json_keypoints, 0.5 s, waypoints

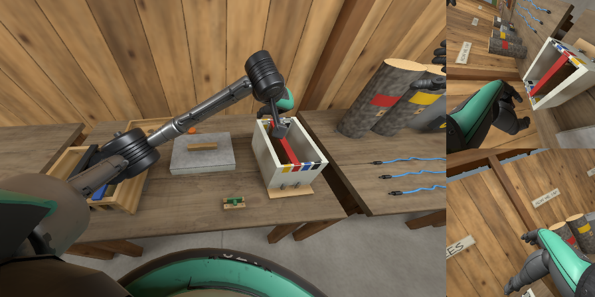R 446 -320 483, 65 74 -20, 75 -57 34, 96, tips 15 -12 123, 21 106 124, 4 106 125, -13 107 122, -28 104 102. L 504 -57 301, 50 27 -82, -44 90 3, 21, tips 15 -22 124, 15 -72 126, 7 -43 74, -10 -41 66, -21 -39 59. Base. Head 10 47. Camera 86 13 587, 65 12 -75, 17 -99 0
{"right": {"points": [368.4, -407.9, 506.8, 402.6, -286.6, 463.5, 489.6, -352.5, 503.0], "thumb": [14.9, -12.0, 123.1], "index": [21.1, 105.6, 124.2], "middle": [3.9, 106.3, 125.3], "ring": [-12.5, 106.7, 121.6], "little": [-28.1, 104.4, 102.2]}, "left": {"points": [443.9, -89.7, 400.0, 494.9, -38.9, 301.9, 513.1, -75.7, 300.8], "thumb": [14.7, -21.6, 124.4], "index": [15.3, -72.0, 125.5], "middle": [6.6, -43.3, 73.9], "ring": [-10.0, -40.7, 66.3], "little": [-21.1, -39.3, 59.4]}, "base": [0.0, 0.0, 0.000], "head": [0.173, 0.825]}

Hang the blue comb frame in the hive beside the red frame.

{"right": {"points": [368.2, -407.6, 507.1, 402.5, -286.3, 463.8, 489.4, -352.2, 503.3]}, "left": {"points": [401.9, 77.8, 463.3, 430.6, 128.5, 356.4, 452.9, 94.3, 354.0], "thumb": [14.9, -22.1, 124.4], "index": [15.2, -72.1, 125.5], "middle": [6.5, -43.8, 73.3], "ring": [-10.0, -40.7, 65.9], "little": [-21.4, -39.3, 58.7]}, "base": [0.1, -0.1, 0.000]}
